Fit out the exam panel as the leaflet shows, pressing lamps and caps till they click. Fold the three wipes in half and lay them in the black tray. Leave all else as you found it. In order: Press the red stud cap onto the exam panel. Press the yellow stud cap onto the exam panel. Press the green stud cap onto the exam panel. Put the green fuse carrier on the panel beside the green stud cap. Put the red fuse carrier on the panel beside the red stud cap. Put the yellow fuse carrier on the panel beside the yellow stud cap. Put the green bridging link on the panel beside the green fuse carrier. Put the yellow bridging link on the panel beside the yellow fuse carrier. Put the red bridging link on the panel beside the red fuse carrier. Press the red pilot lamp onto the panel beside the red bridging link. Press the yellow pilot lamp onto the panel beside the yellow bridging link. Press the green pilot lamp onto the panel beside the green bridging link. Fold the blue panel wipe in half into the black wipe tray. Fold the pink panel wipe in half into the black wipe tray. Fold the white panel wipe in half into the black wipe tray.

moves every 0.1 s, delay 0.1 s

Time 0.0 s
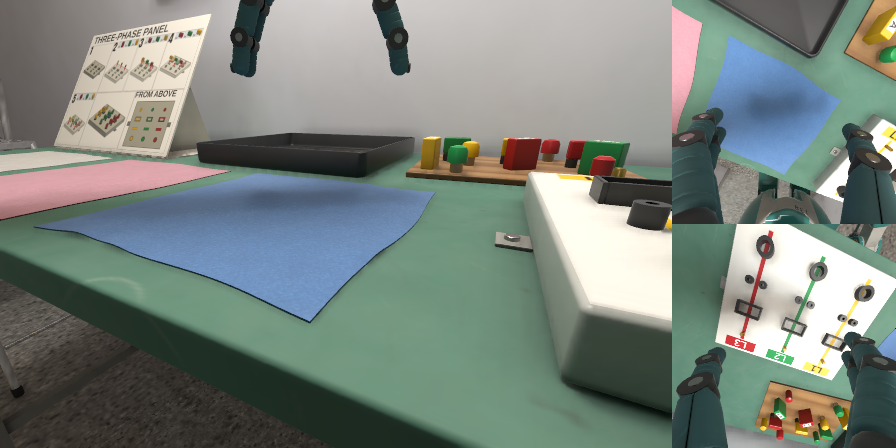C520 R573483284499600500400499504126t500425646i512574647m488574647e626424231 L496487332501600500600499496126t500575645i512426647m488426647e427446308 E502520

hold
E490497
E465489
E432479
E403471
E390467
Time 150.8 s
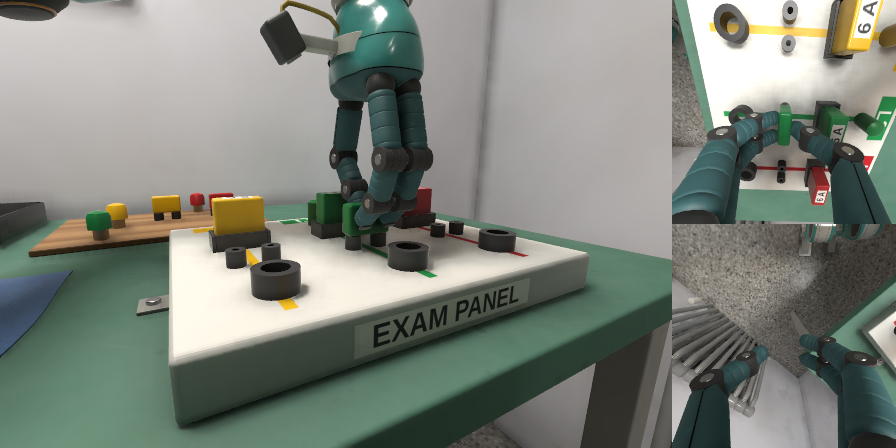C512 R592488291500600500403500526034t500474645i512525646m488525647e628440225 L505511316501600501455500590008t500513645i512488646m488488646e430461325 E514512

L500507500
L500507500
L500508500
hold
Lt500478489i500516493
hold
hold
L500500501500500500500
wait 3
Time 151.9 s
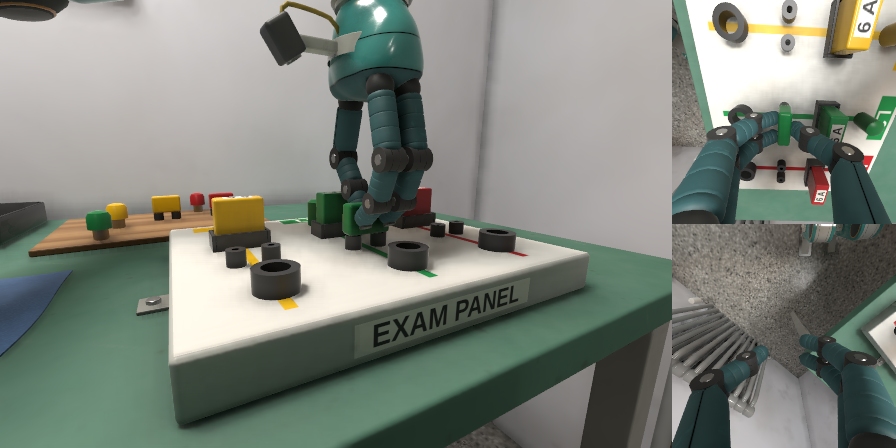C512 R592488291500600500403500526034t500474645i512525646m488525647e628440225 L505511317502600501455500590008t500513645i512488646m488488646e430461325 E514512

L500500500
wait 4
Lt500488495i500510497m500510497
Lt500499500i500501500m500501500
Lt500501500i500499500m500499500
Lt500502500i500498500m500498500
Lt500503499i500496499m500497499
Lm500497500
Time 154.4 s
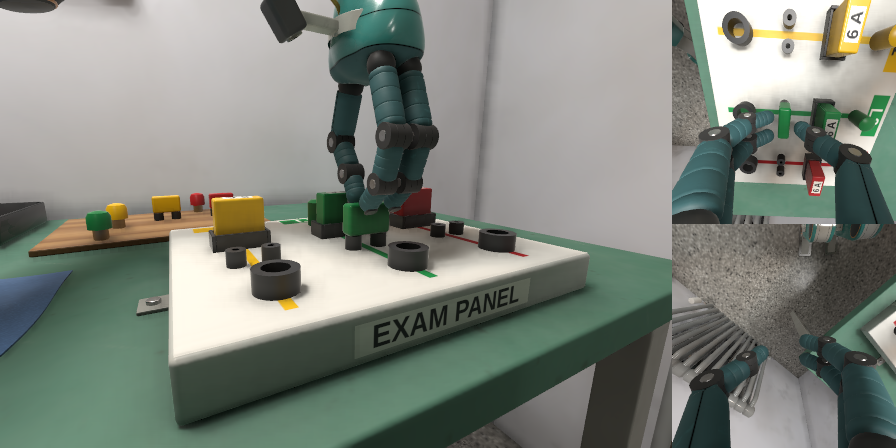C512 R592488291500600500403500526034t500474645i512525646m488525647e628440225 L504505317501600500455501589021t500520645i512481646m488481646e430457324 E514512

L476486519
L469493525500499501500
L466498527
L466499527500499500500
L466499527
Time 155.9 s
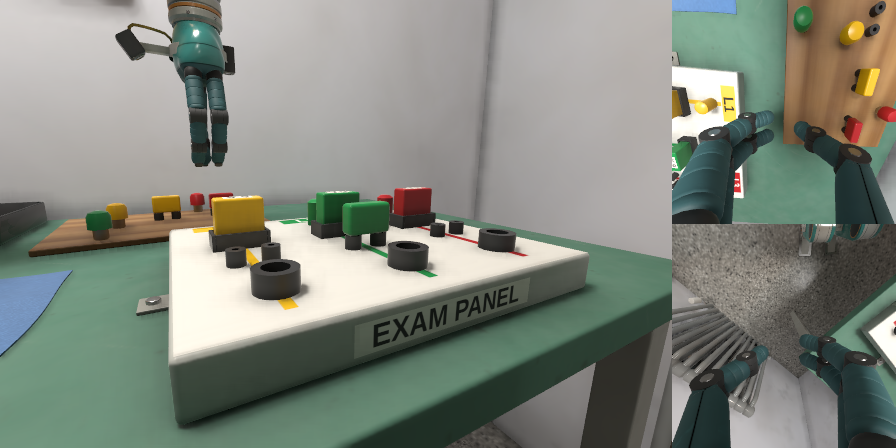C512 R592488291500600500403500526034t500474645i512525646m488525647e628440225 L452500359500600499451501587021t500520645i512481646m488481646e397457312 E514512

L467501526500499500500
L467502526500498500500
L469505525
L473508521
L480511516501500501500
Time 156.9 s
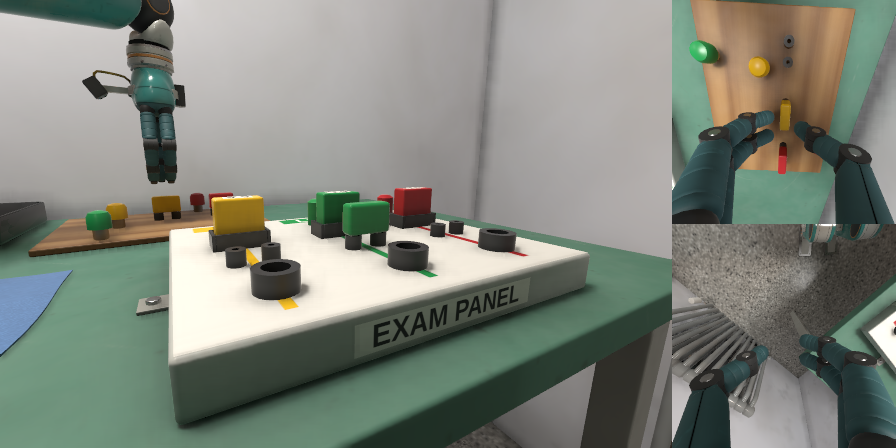C512 R592488291500600500403500526034t500474645i512525646m488525647e628440225 L430507377500600499450501586021t500520645i512481646m488481646e396461312 E514512

L500500500
hold
hold
L501505500
L501510500
L501515500
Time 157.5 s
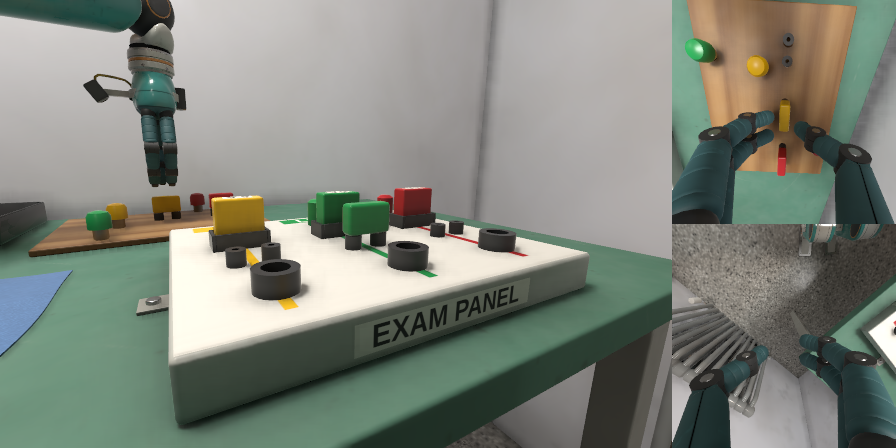C512 R592488291500600500403500526034t500474645i512525646m488525647e628440225 L430509377500600499450500586021t500520645i512481646m488481646e396461312 E514512

L500517500
L500516500501500499500
L500512500
L501506500
hold
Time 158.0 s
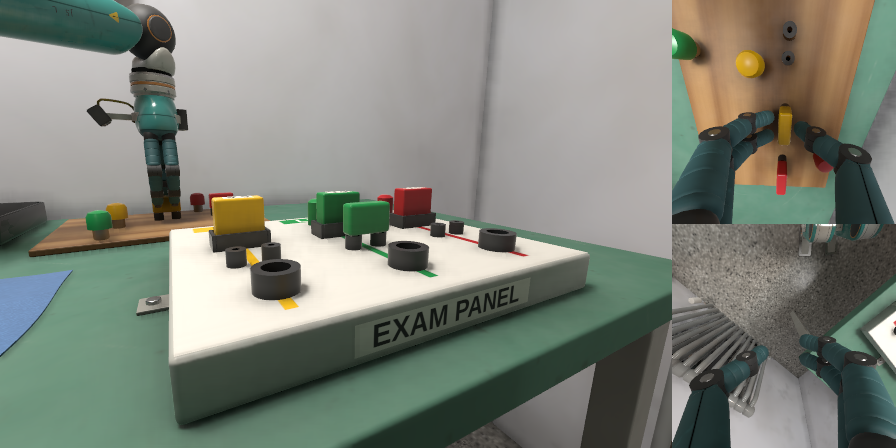C512 R592488291500600500403500526034t500474645i512525646m488525647e628440225 L431516377500600500450500586021t500520645i512481646m488481646e395464312 E514512

L500501500
hold
Lt500497500i500504500m500503500
Lt500496500i500505500
Lm500504500
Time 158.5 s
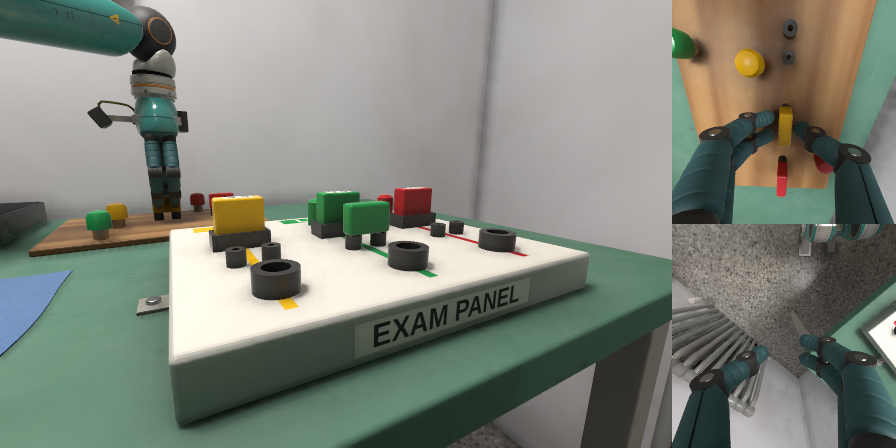C512 R592488291500600500403500526034t500474645i512525646m488525647e628440225 L431516377500600500450500586017t500518645i512484647m488483646e395464312 E514512

Lt500496500i500505500m500504500
Lt500496500i500505500
Lt500496500i500505500m500504500
Lt500501500i500499500m500504500
Lt500496498i500504498m500502499
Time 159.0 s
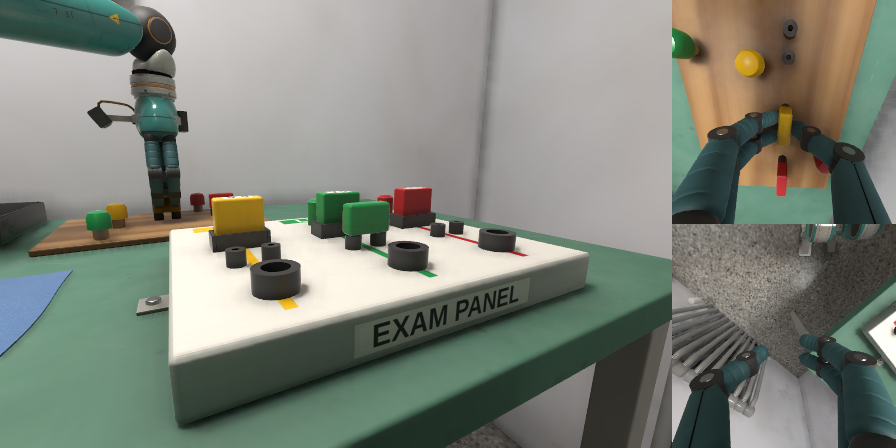C512 R592488291500600500403500526034t500474645i512525646m488525647e628440225 L431516377500600500450500586011t500515646i512487647m488487647e395464312 E514512

Lt500489495i500508496m500506497
Lt500483492i500513494m500510495
Lt500483492i500513494m500511495
Lt500484493i500513495
hold
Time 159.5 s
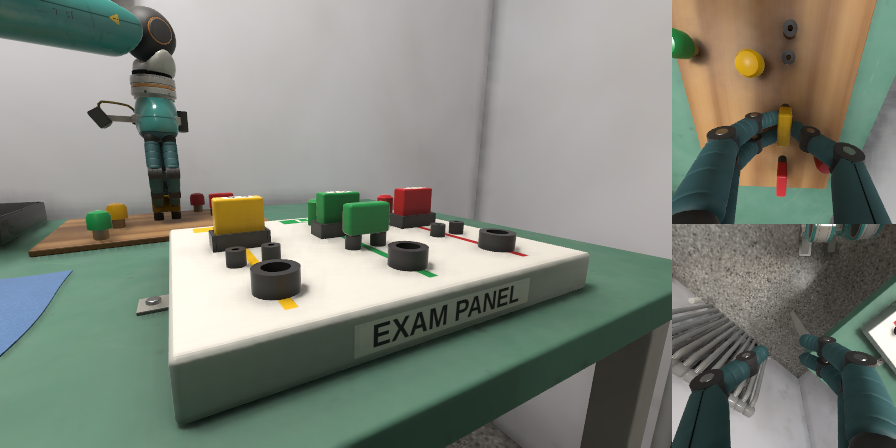C512 R592488291500600500403500526034t500474645i512525646m488525647e628440225 L431516377500600500450500586009t500513644i512488646m488487646e395464312 E514512

hold
L500499500
L500497500
L500493500
L500489500
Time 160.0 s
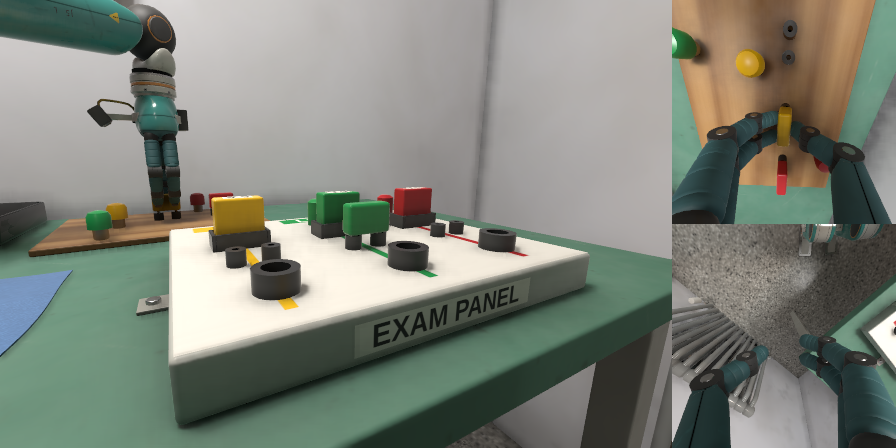C512 R592488291500600500403500526034t500474645i512525646m488525647e628440225 L431515377500600500450500586009t500513645i512488646m488487646e395464312 E514512

L500482500
L500476500
L502470499500500501500
L504468496e504486500
L511474486e499486497
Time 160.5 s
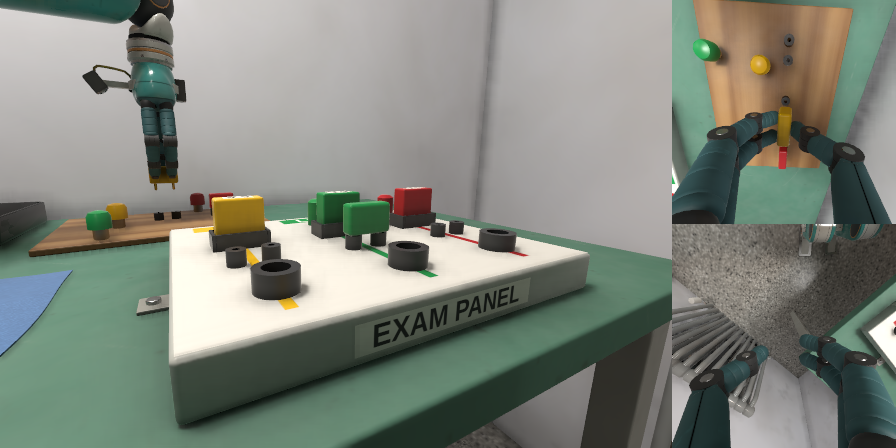C512 R592488291500600500404500526034t500474645i512525646m488525647e628440225 L431501377500600500450500586009t500513645i512488646m488487646e397458312 E514512

L518482476
L522491470500501500500
L523497469
L523499469499501500500
L524499469
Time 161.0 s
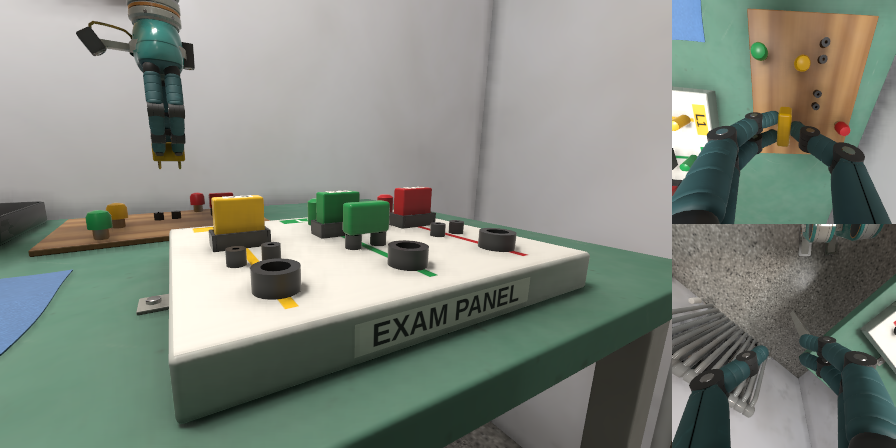C512 R592488291500600500403500526034t500474645i512525646m488525647e628440225 L443496361499600501451499587009t500513645i512488646m488487646e393455309 E514512

L524499468
L524499468
L524499468500501499500
L524499469
L524500469499501500500
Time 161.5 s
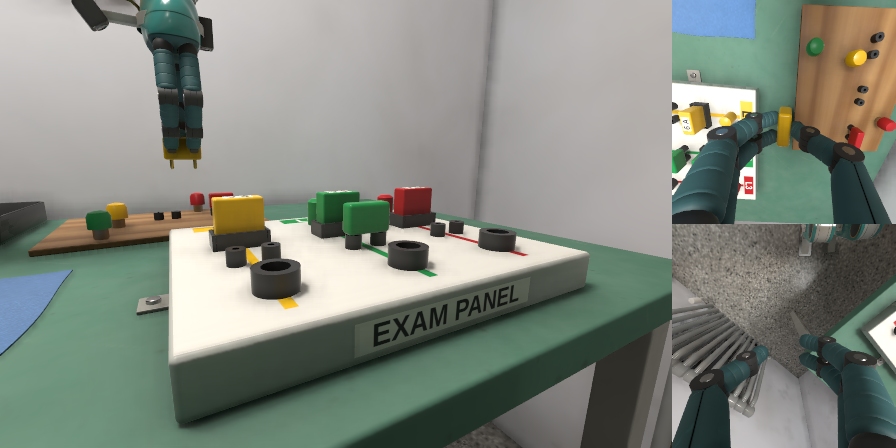C512 R592488291500600500403500526034t500474645i512525646m488525647e628440225 L456495344500600501452499588009t500513645i512488646m488487646e392454308 E514512

L524501469499501500500
L524501469e508496505
L524500468499501500500e510494506
L524501468
L524502469500501500500
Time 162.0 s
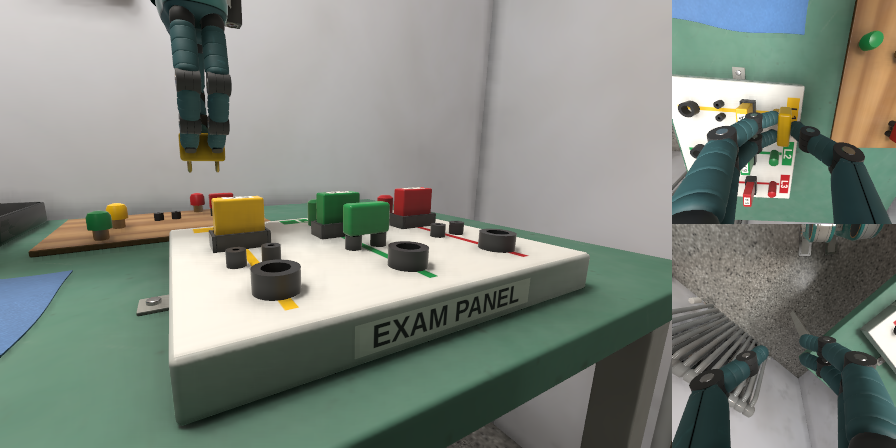C512 R592488291500600500403500526034t500474645i512525646m488525647e628440225 L469496326499600500453499588009t500513645i512488646m488487646e397453311 E514512

L524501469500501499500
L523501469
L522505470499501500500
L520509473
L515514481
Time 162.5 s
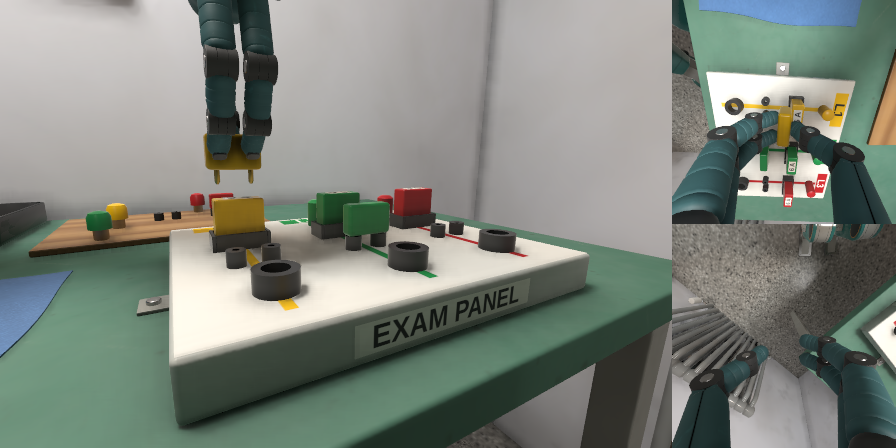C512 R592488291500600500403500526034t500474645i512525646m488525647e628440225 L481498309499600500455500589009t500513645i512488646m488487646e408453317 E514512

L509518489
L504517494
L502513497500501499500
L501507498
L500503500
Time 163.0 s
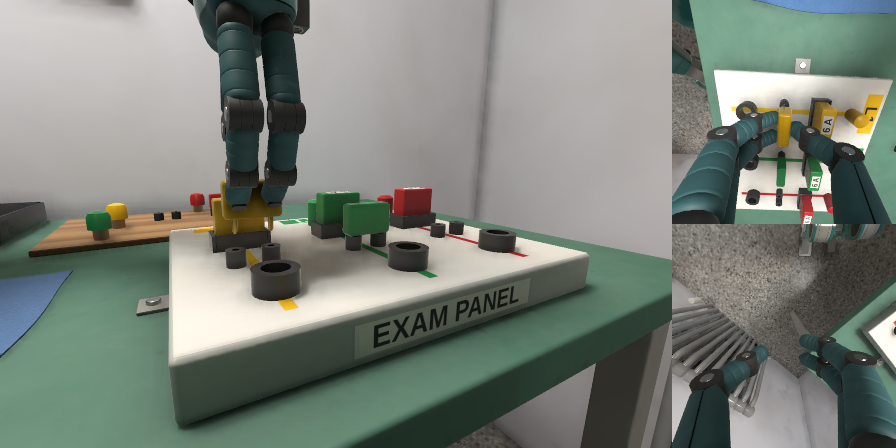C512 R592488291500600500403500526034t500474645i512525646m488525647e628440225 L484506306500600500455500589009t500513645i512488646m488487646e410456319 E514512

L500501500
hold
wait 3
L500501500499499500500
L499502501498498499500
L499503501498498498500
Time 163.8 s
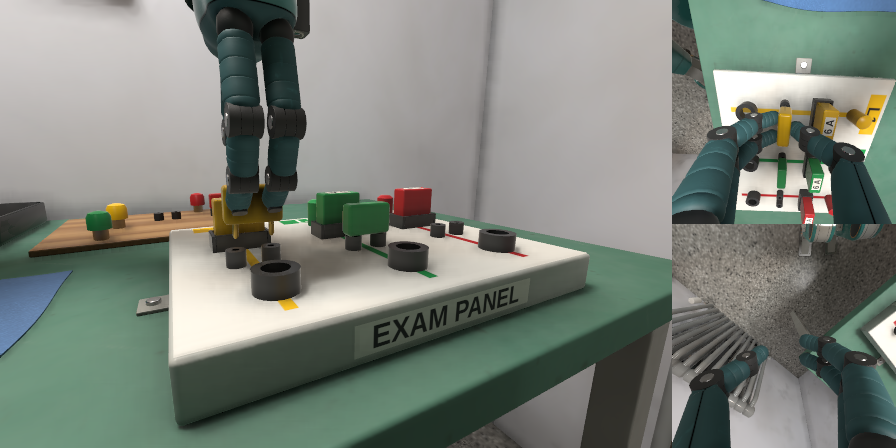C512 R592488291500600500403500526034t500474645i512525646m488525647e628440225 L484506306500600499454501589009t500513645i512488646m488487646e410457319 E514512

L499504500
L500505500
L500505500
L500506500
L500506500
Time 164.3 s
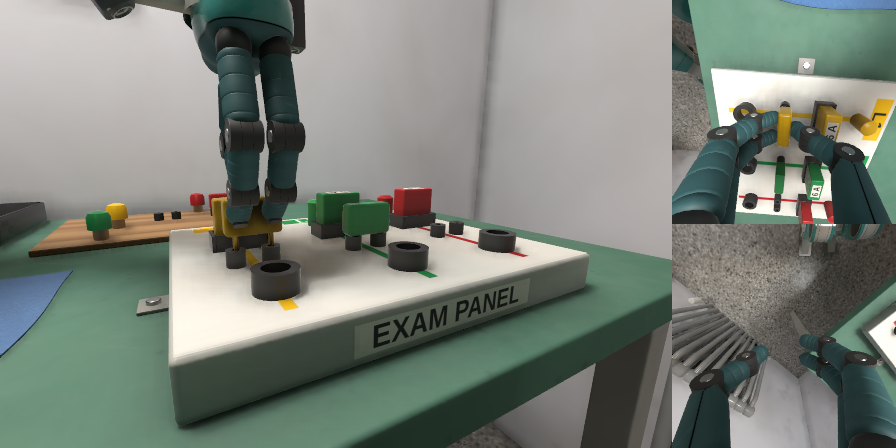C512 R592488291500600500403500526034t500474645i512525646m488525647e628440225 L483509306502600498453503588009t500513645i512488646m488487646e409458319 E514512

L500505500t500486494m500512495
L500505500
L500504500
L500503500
hold
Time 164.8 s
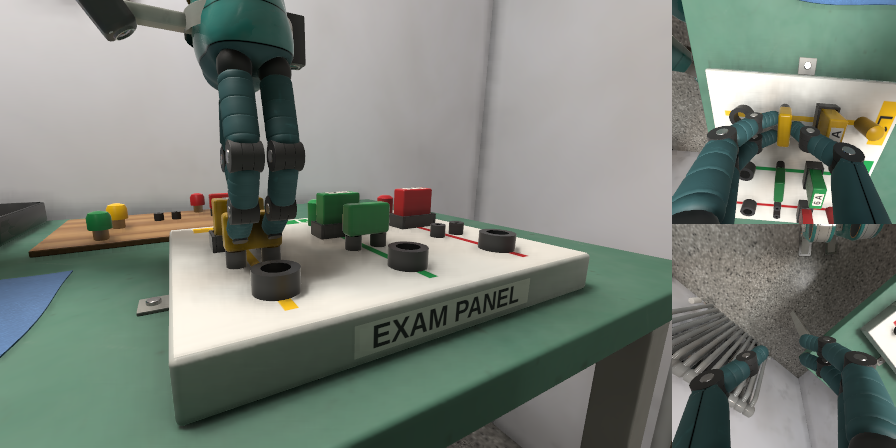C512 R592488291500600500403500526034t500474645i512525646m488525647e628440225 L483511306502600498453503588008t500513645i512488646m488488645e409459319 E514512

hold
L500500500
hold
hold
hold
L500500500
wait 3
Lt500489496i500509497m500508497
Lt500497499i500503499m500502499
Lt500501500i500499500m500499500
Lt500502500i500498500m500498500
Lt500503500i500497500m500497500
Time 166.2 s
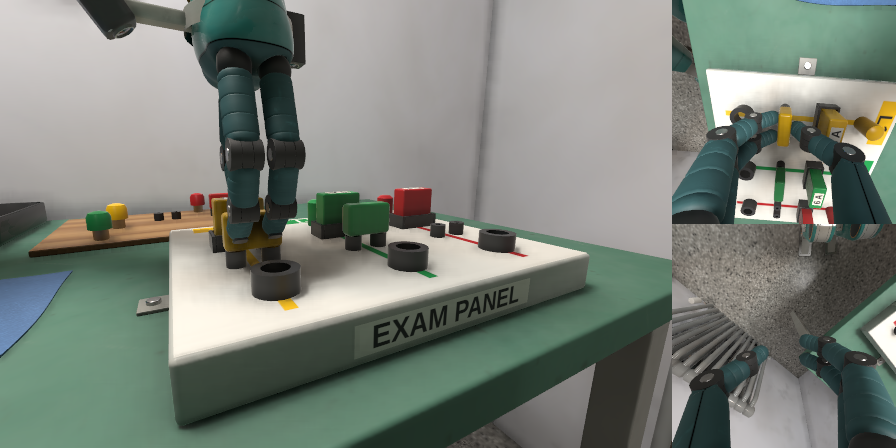C512 R592488291500600500403500526034t500474645i512525646m488525647e628440225 L483511306502600498453503588012t500515645i512486647m488486646e409459319 E514512

Lt500503500i500497500m500497500
hold
Lt500502500i500497500m500498500
Lt500502500i500497500m500498500
hold
Lm500499501
Lm500499501
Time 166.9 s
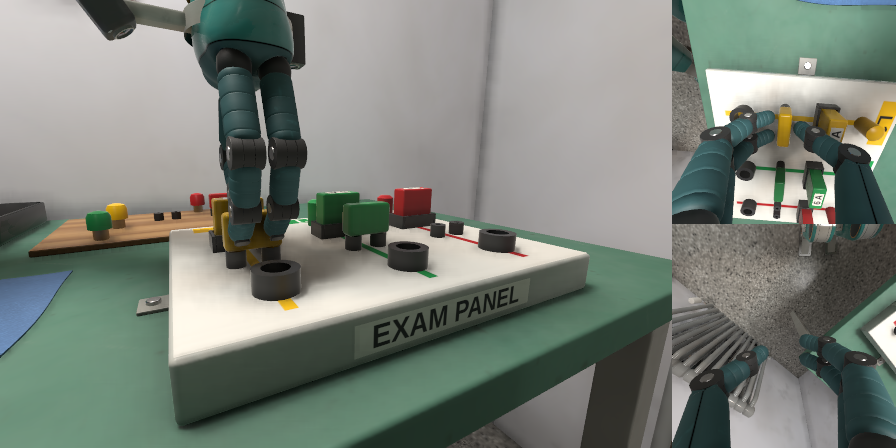C512 R592488291500600500403500526034t500474645i512525646m488525647e628440225 L483511306502600498453503588022t500520645i512481647m488481647e409459319 E514512

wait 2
L500499500
L500496500
L500490500500500501500
L500485501501500501500
L497480508502500501500
L494478516
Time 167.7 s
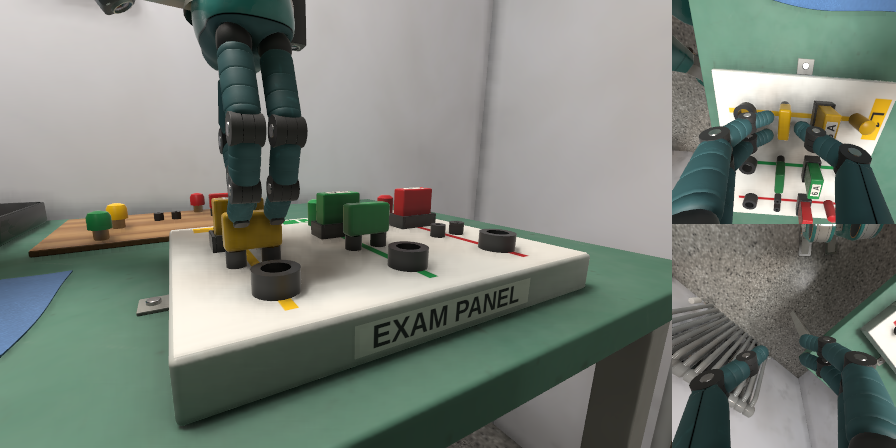C512 R592488291500600500403500526034t500474645i512525646m488525647e628440225 L483506306501600499453502588022t500520645i512481647m488481647e409456318 E514512

L489484526501499501500
L485492535
L483497540
L482499540
L482499540
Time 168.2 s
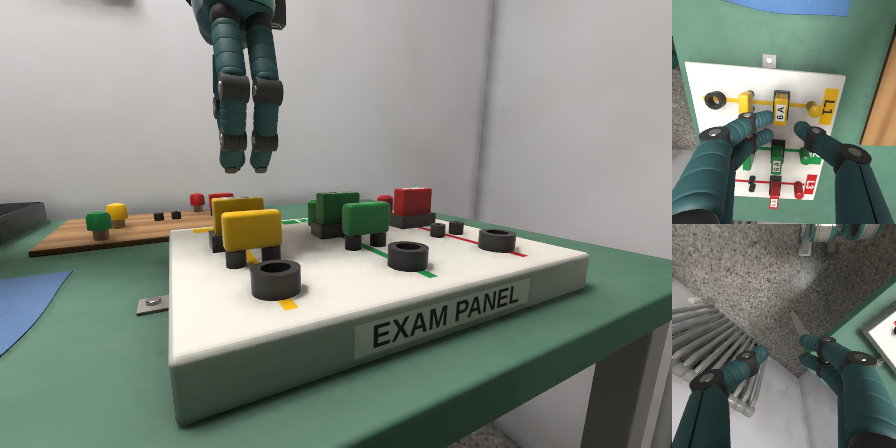C512 R592488291500600500403500526034t500474645i512525646m488525647e628440225 L477500321500600500452500588022t500520645i512481647m488481647e404455316 E514512

L483499539500499500500
L483499539
L483499540
L483500540
L483501540501499500500e504498502
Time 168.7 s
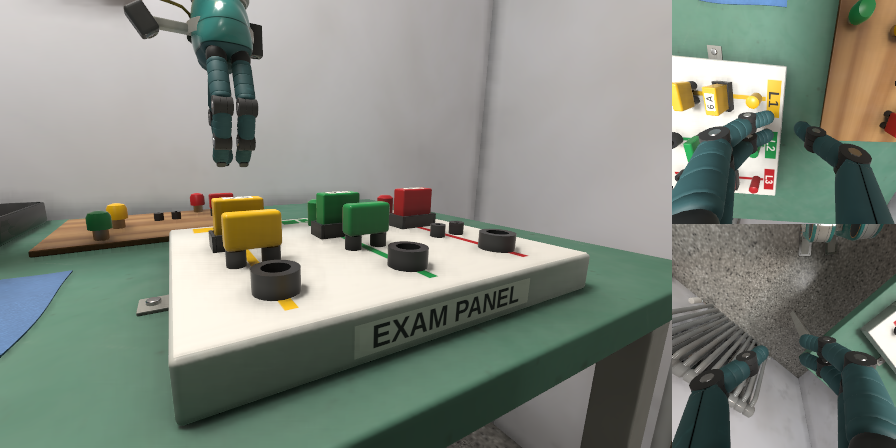C512 R592488291500600500403500526034t500474645i512525646m488525647e628440225 L467499345500600499452501588022t500520645i512481647m488481647e401458315 E514512

L483501540
L483501540
L483502539
L483501539501499501500
L483501540
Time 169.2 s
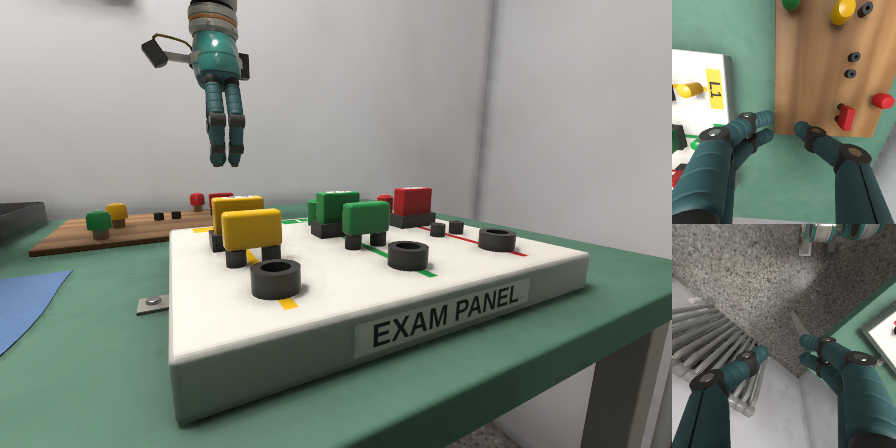C512 R592488291500600500403500526034t500474645i512525646m488525647e628440225 L458500365500600499451501587022t500520645i512481647m488481647e404458316 E514512

L484502539
L485506535
L487509530500499500500
L491512520
L496513511
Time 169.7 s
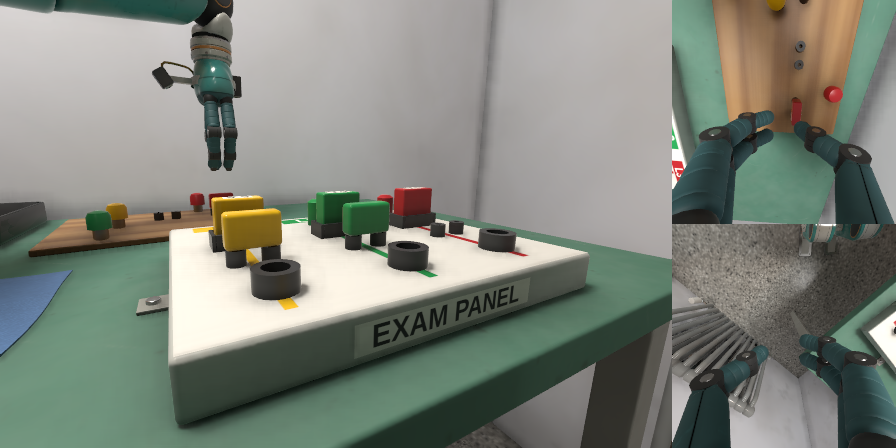C512 R592488291500600500403500526034t500474645i512525646m488525647e628440225 L449503386500600499449501586022t500520645i512481647m488481647e417460322 E514512

L498509505
L499504502501500500500
hold
L500501500
hold
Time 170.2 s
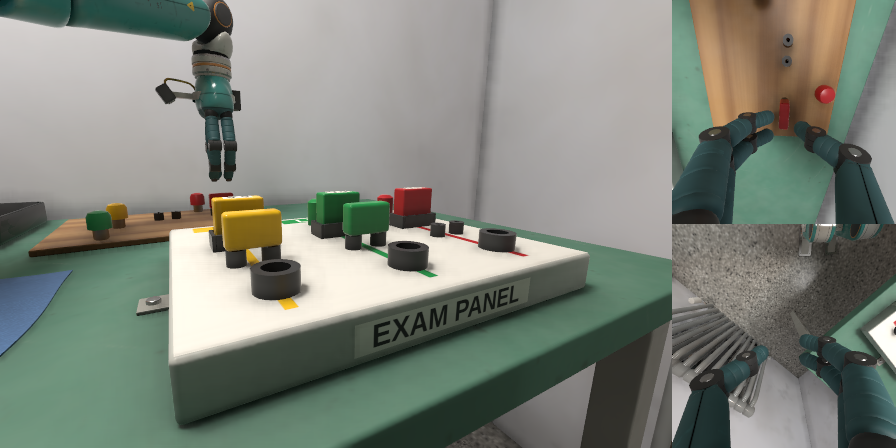C512 R592488291500600500403500526034t500474645i512525646m488525647e628440225 L449506388500600500450500586022t500520645i512481647m488481647e417461322 E514512

hold
L500505500
L500511500
L500516500
L501518500
L501517500501500500500
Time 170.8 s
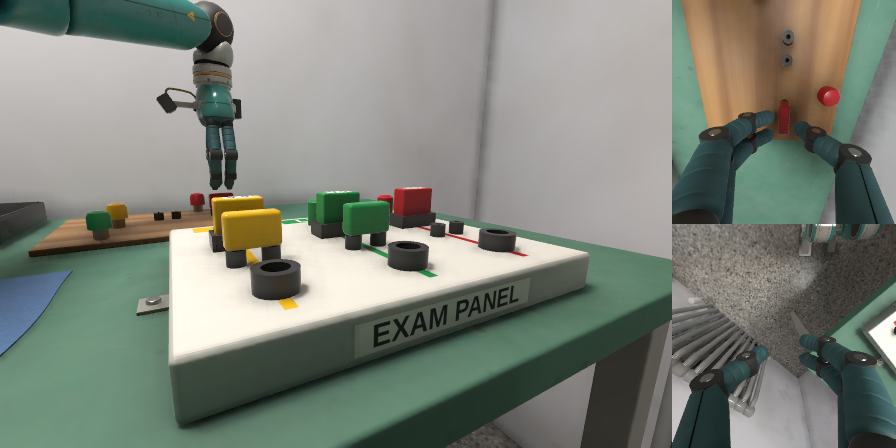C512 R592488291500600500403500526034t500474645i512525646m488525647e628440225 L449511388500600500450500586022t500520645i512481647m488481647e416463322 E514512

L500513500
hold
L500502500
hold
hold
Lt500497500i500504500m500505500
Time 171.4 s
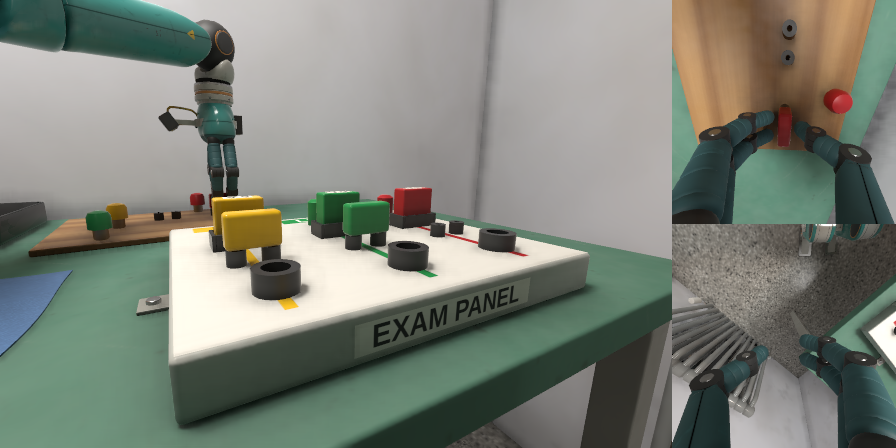C512 R592488291500600500403500526034t500474645i512525646m488525647e628440225 L449516388500600500449500586022t500520645i512481647m488481647e415466322 E514512

Lt500496500i500505500
Lt500496500i500505500m500506500
Lt500496500i500505500m500506500
Lt500496500i500505500m500506500
Lt500501500i500505500m500503500
